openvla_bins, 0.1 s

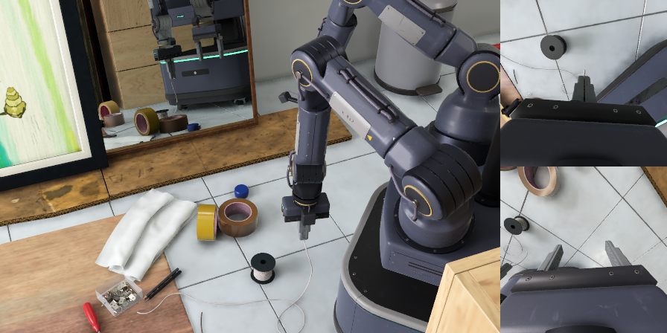R 166 -50 1900, -1 75 66, 41 -60 69, 82. L 136 173 1744, 0 75 66, 99 -10 12, 0. Camera 1465, 1 -75 -66

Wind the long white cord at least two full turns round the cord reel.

128 128 128 128 128 128 190 126 134 147 128 128 130 0
